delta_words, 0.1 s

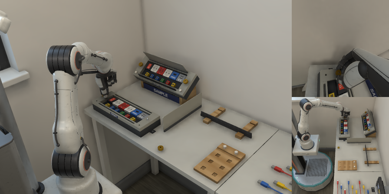R -290 855 1473, 0 100 1, -14 -1 99, 14, tips 18 50 175, 33 88 176, 8 84 174, -14 57 87, -30 57 78. Base. Camera 929, -4 52 85, 100 8 0

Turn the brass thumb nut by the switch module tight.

R left 1 up 1 away 2 cw 2 close 14t508536485i498486495m500492496r500501496l500501497 B500500500
